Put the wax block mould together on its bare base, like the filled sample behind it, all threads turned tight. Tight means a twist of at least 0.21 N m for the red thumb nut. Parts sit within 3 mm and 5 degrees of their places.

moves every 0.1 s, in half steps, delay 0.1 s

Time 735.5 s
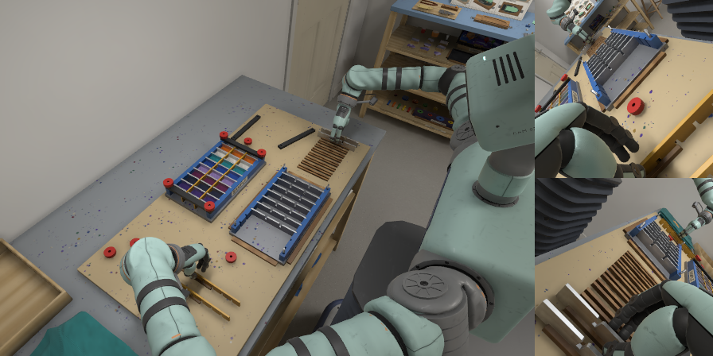C547 R569688473500600500447500415011t513528604i520551605m505551605e645627470 L468683344500600501446501416011t512473605i520449605m506449605e494622268

hold
Rt500503500i500497500m500497500
Rt500505500i500495500m500495500
R502498498t500505500i500495500
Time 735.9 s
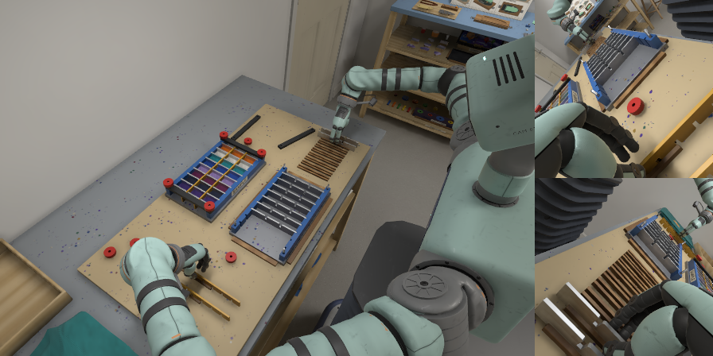C547 R569688473500600500447500415004t513531604i520547606m505548605e645627470 L468683344500600501446501416011t512473605i520449605m506449605e494622268

Rt500505500i500494500m500495500
Rt500503500i500495500m500495500
Rt500502499i499498499m500499499
Rt501506497i498497498m500499498
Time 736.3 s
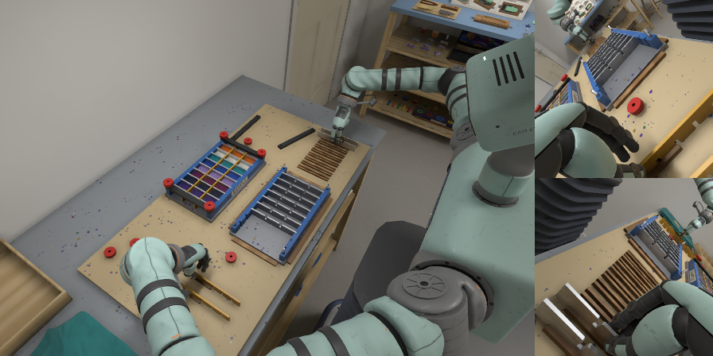C547 R569688473500600500447500415001t513531605i521545606m505545606e645627470 L468683344500600501446501416011t512473605i520449605m506449605e494622268

Rt501511496i498495497m500497497
Rt501512495i499496497m500496498
Rt501512496
Ri499495497m500497499
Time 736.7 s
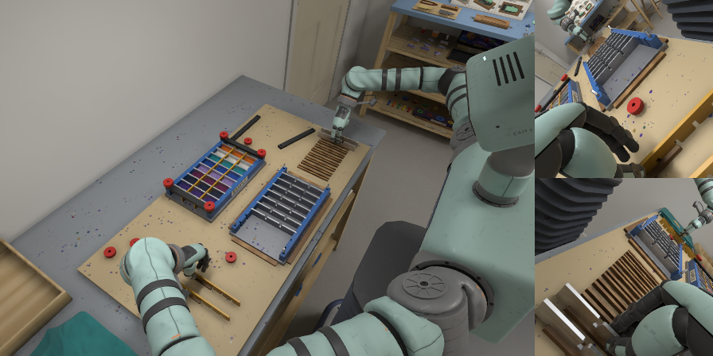C547 R569688473500600500447500415000t513533604i520545606m505545605e645627470 L468683344500600501446501416011t512473605i520449605m506449605e494622268

Rt501510497
hold
R502494498
R502488498
R502478498
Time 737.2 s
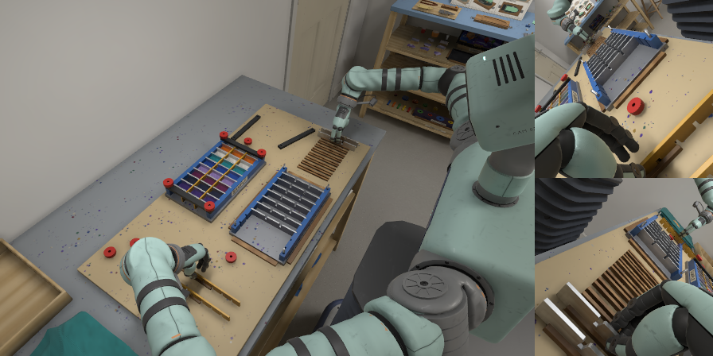C547 R569687473500600500447500415000t513533604i520546605m506546605e645626470 L468683344500600501446501416011t512473605i520449605m506449605e494622268

R500458496
R495438490
R484430471
R472434448
